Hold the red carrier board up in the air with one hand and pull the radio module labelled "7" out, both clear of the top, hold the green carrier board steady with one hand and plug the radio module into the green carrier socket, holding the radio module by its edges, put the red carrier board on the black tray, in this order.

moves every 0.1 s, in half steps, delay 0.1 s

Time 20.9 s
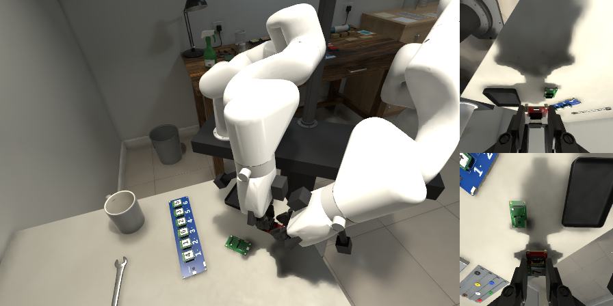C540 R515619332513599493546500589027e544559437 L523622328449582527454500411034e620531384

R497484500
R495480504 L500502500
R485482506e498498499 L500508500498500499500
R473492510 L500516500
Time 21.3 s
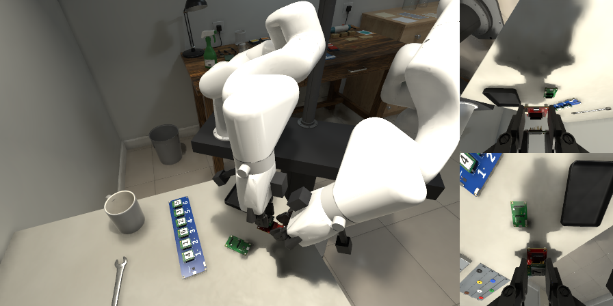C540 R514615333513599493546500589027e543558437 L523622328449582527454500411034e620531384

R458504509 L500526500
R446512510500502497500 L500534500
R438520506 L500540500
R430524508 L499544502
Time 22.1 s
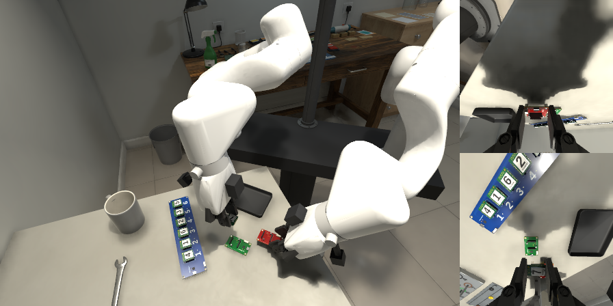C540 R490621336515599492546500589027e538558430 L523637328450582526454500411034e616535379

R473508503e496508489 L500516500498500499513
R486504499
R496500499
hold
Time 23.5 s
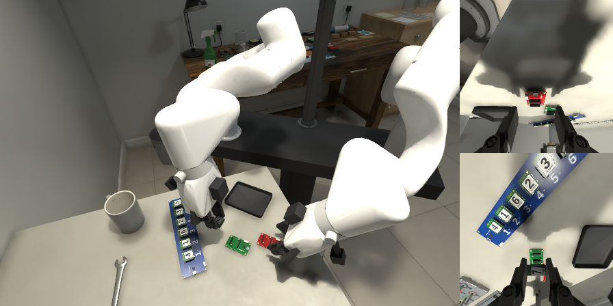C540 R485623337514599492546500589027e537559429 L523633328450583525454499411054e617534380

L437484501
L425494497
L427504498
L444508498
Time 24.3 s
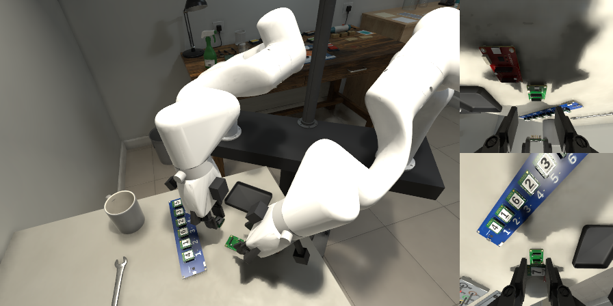C540 R485623337514599492546500589027e537559429 L503631327450582526454500411054e608542377

hold
hold
L501504498
L500508500
R504502498 L500518500502500501500
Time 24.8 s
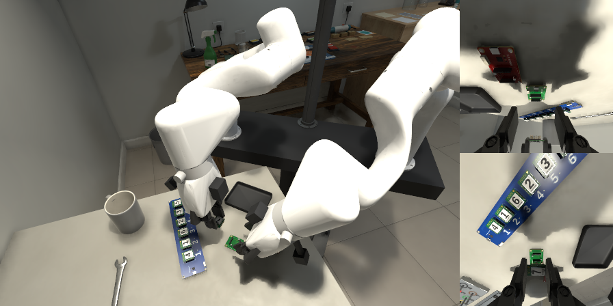C540 R485623336515599492546500589027e537559429 L503632327449582526454500411054e608542376

R509506494 L500524500
R525514486498498499500 L501530498
R540522480 L500528500
R541534481 L499524502
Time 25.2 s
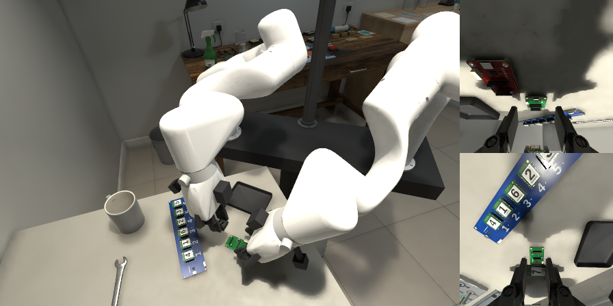C540 R489625335515598491545501589027e537559429 L503636327449582527454500411054e607544375

R531542485 L500518500500500500460
R514540491 L500508500500500500460
R505534496 L500502500500500500460
R500526500 L500500500500500500460
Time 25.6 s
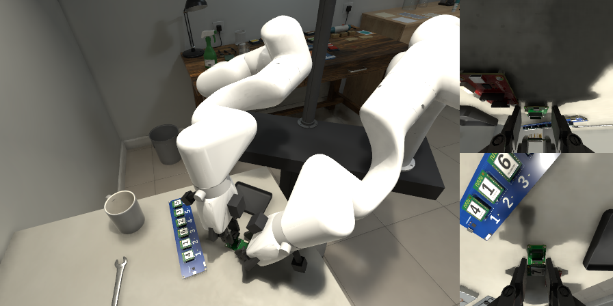C540 R494633332515598492545501589027e539563428 L503640327449582527454500411034e606545374

R500518500 L500500500500500500490
L500500500500500500490
L500500500500500500490
hold
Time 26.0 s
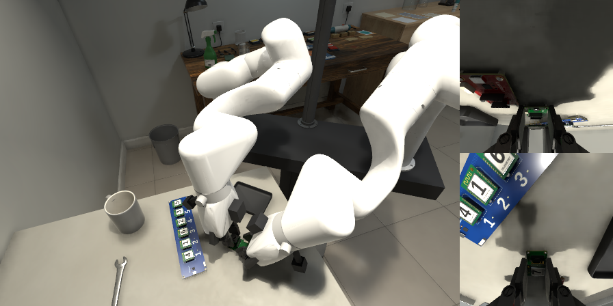C540 R494636332515598491545501589027e539564428 L503640327449582527454500411034e606545374

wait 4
R500502500
R500504500
hold
R500504500
hold
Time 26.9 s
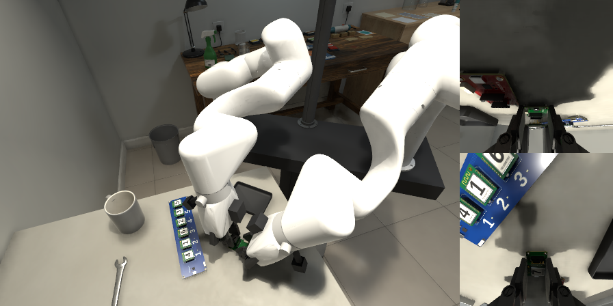C540 R494636332515598491545501589027e539564428 L503640327449582527454500411034e606545374

R501504498
R500506500
R502510501
R500512503
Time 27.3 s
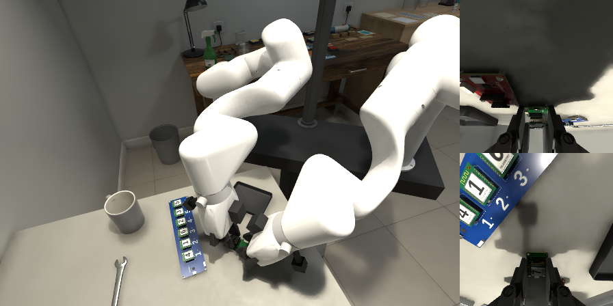C540 R494637332515598491545501589027e539564428 L503640327449582527454500411034e606545374

R502518504
R502520504
R502524504
R502524504
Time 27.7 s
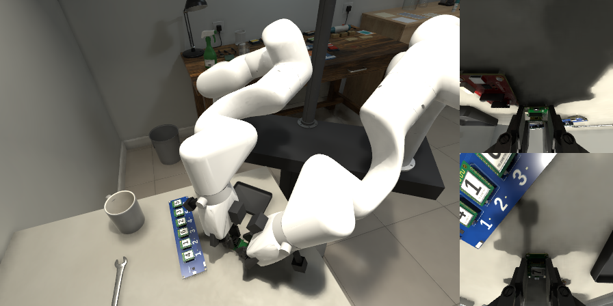C540 R494638332515598490545502589027e540564428 L503640327449582527454500411034e606545374

R502524504
hold
hold
R502516504
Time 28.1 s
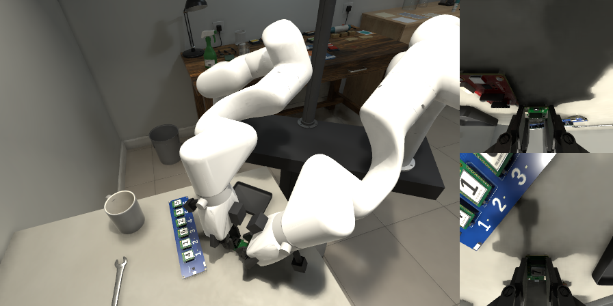C540 R494639332515598491545501589027e540565428 L503640327449582527454500411034e606545374

R502514504
R500508503
R500502503
R502500501
R500496500 L500500500
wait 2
L500502500498500499500
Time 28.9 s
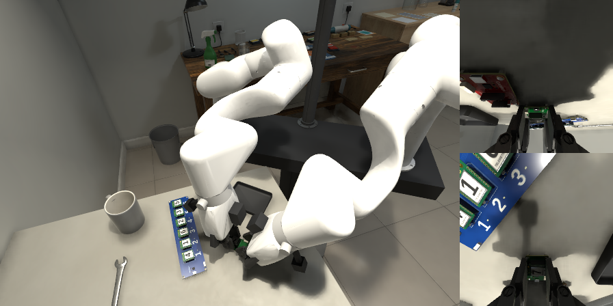C540 R494638332515598491546501589027e540565428 L503639327449581527454500411034e606545374

L500502500
hold
R500500500501500498512
R500502500
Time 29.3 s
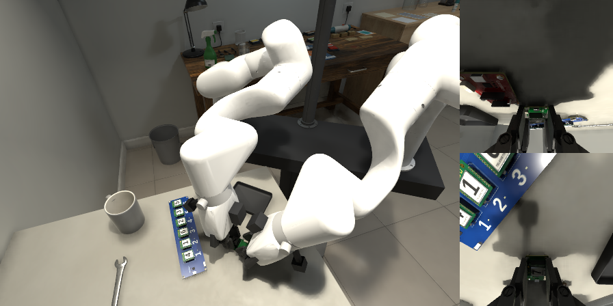C540 R494638332515598491545501589027e540565428 L503639327449582527454500411034e606545374

hold
R502502501500500500500
R500498500 L500500500500500500513
R500494500
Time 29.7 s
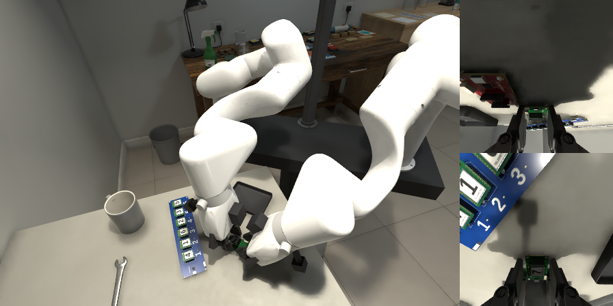C540 R494638332516598492546500589039e539564427 L503640327449582527454500411035e606545374

R497484500e502500501
R495472504
R486466509
R471466519
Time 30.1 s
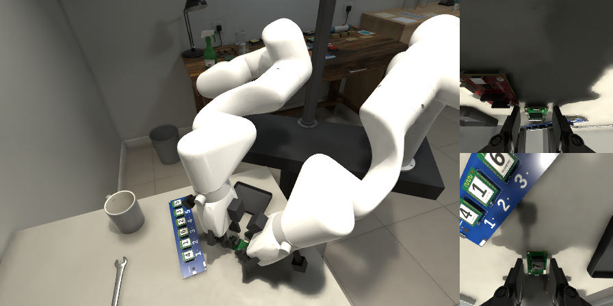C540 R493634332516598491545501589039e539563428 L503640327449582527454500411047e606545374

R453468530 L500496500
R440470538 L500492500
R439474539 L500480500500500500507
R448482534 L500464500
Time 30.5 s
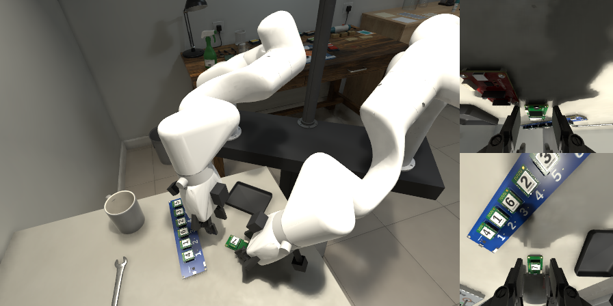C540 R482627339516598491546501589039e537559429 L503638327449582527454500411049e606544375

R467488521 L510454500
R483492510 L524458501
L550476502
L572488504
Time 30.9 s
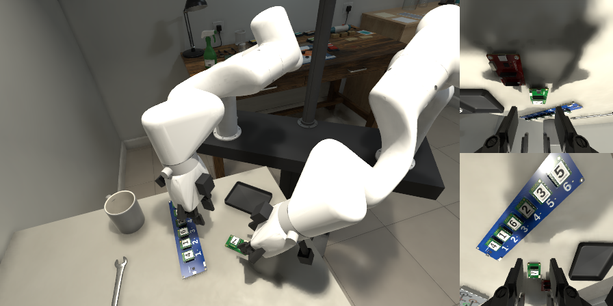C540 R477626342516598491546500589039e536557429 L509630328449582526454500411054e611539378

R500500500 L578498503
L569506501
L548508503
R500500500 L526506502
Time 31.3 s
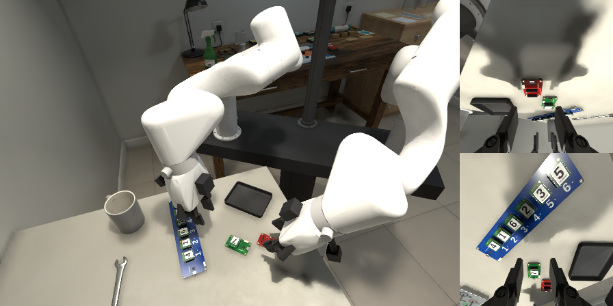C540 R477626342516598492546500589039e536557429 L521630328449582526454500411054e617534381

hold
L503502500
hold
hold
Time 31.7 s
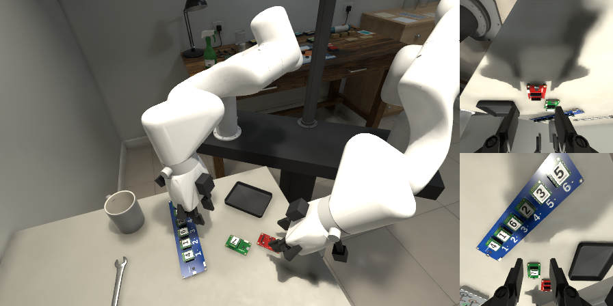C540 R477626342516598492546500589039e536557429 L524631328449582526454500411054e618533381

hold
L498504499
L498508499
L499518502
L499524502
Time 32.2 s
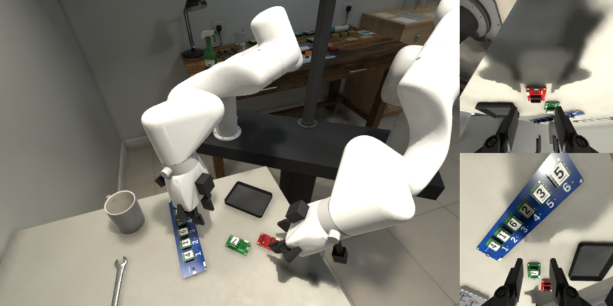C540 R477626342516598492546500589039e536557429 L524632328449582527454500411054e618533381

L499530502
L500528500
L500522500
L500516500
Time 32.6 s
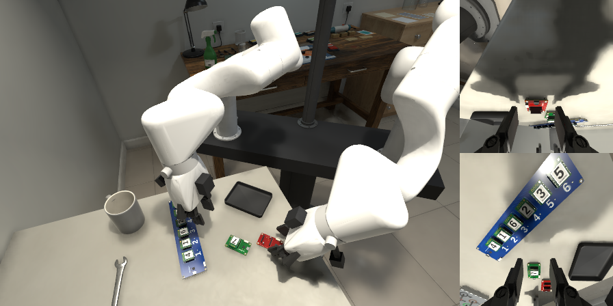C540 R477626342516598492546500589039e536557429 L523638328449582527454500411054e616535379

hold
hold
hold
L500500500500500500460
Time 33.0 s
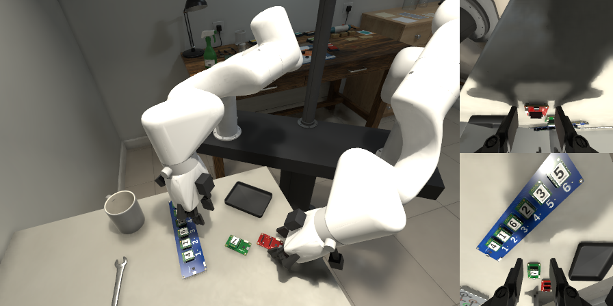C540 R477626342516598492546500589039e536557429 L523639328449582527454500411054e616536378

L500502500500500500460
L500502500500500500460
L500500500500500500465
hold
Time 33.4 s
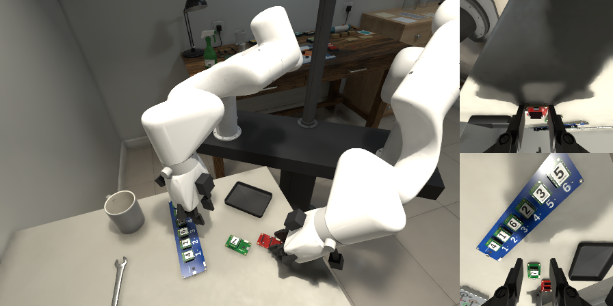C540 R477626342516598492546500589039e536557429 L523639328449582527454500411034e616536378

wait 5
L500494500
L500484500
L500468500
L500460503
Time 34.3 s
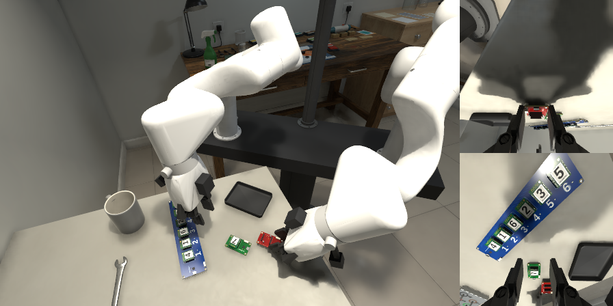C540 R477626342516598492546500589039e536557429 L523637328449582527454500411034e616535379

L494458515
L489468532
L481480556500502500500
L476490572
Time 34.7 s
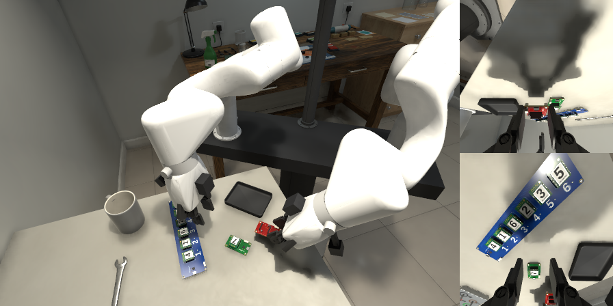C540 R477626342516598492546500589039e536557429 L521629334449582527454500411034e618531384

L473498584500502500500
L470500587500502500500
L471502586
L474506583500502500500
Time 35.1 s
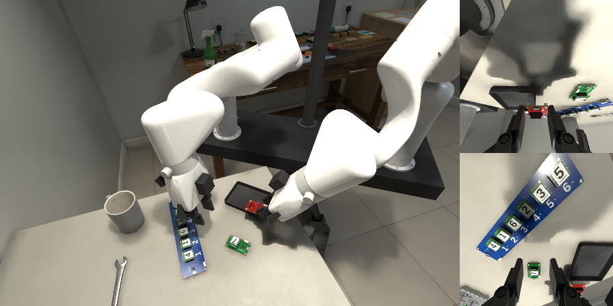C540 R477626342516598492546500589039e536557429 L515629352449582527453500412034e618528391

L480510567
L484514548
L490512527
L495510514
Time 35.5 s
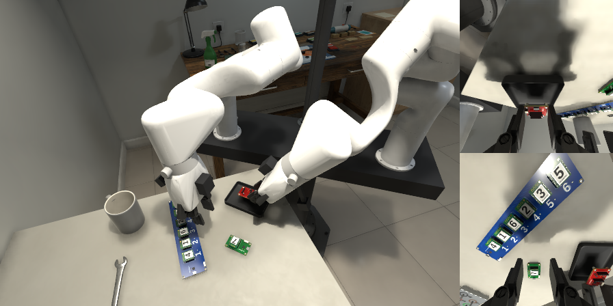C540 R477626342516598492546500589039e536557429 L512631362450582528452500412034e617527393

hold
hold
hold
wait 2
L501500498500502500500
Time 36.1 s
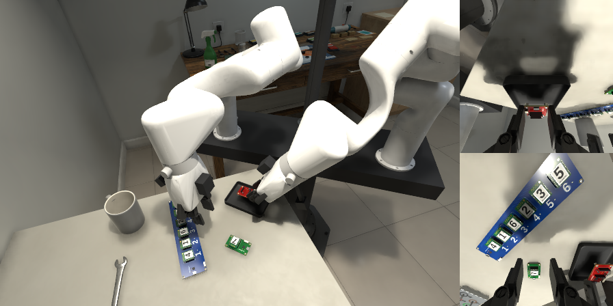C540 R477626342516598492546500589039e536557429 L512632363449582528452500412034e617528393

L500504500
L498510499
L500520500498500499500
L500526500
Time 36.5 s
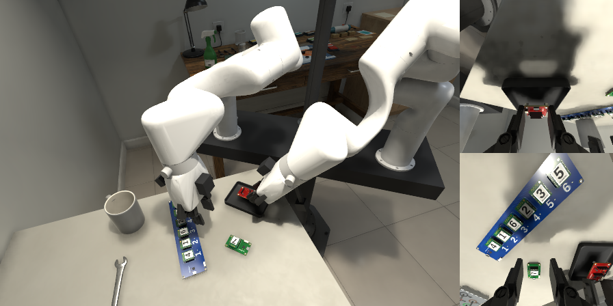C540 R477626342516598492546500589039e536557429 L512634363450582528451500413034e616528392

L502526501
L500520500500500500513
L500510500
L498504499
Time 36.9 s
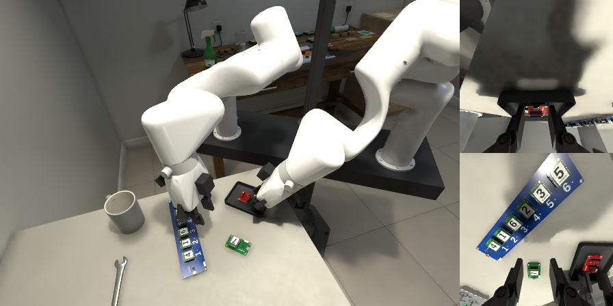C540 R477626342516598492546500589039e536557429 L512638363450582528451500413047e615530391

hold
hold
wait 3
L500492500
L500482500
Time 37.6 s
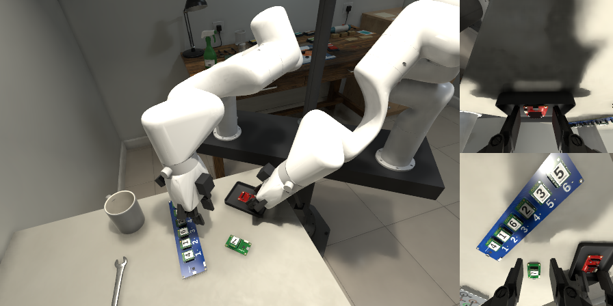C540 R477626342516598492546500589039e536557429 L512638363450582528451500413047e615530391

L501466498
L503452500
L512440494
L521438488
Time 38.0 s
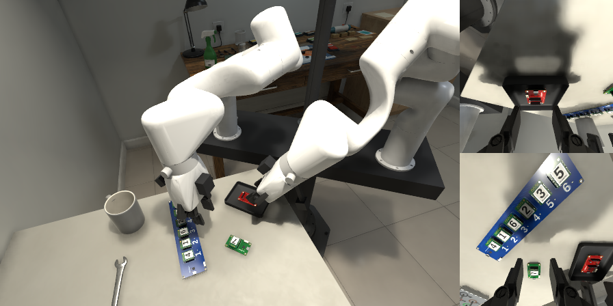C540 R477626342516598492546500589039e536557429 L513629363450582527451499413047e619526395

L533440479
L535444479
L532458484
L520474490
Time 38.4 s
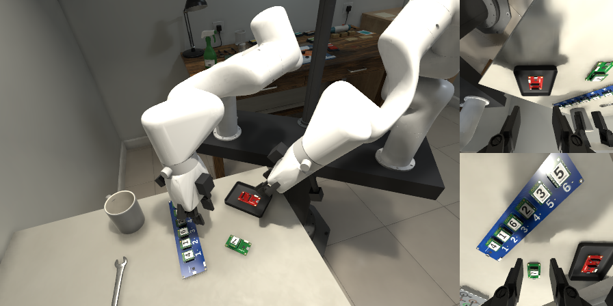C540 R477626342516598492546500589039e536557429 L519617359450582527452499413047e625523400

L511490496
hold
hold
hold
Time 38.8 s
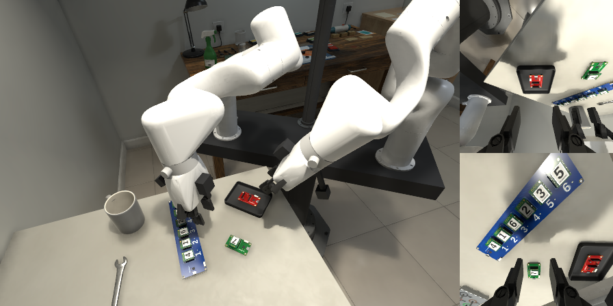C540 R477626342516598492546500589039e536557429 L521616358450582527451499413047e626522401

hold
hold
hold
hold
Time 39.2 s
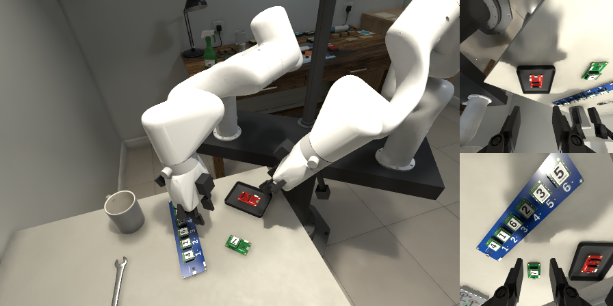C540 R477626342516598492546500589039e536557429 L521616358450582527451500413047e626522401

hold
hold
hold
hold
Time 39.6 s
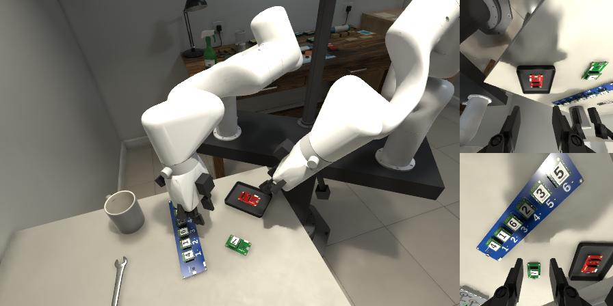C540 R477626342516598492546500589039e536557429 L521616358450582528451500413047e626522401

done
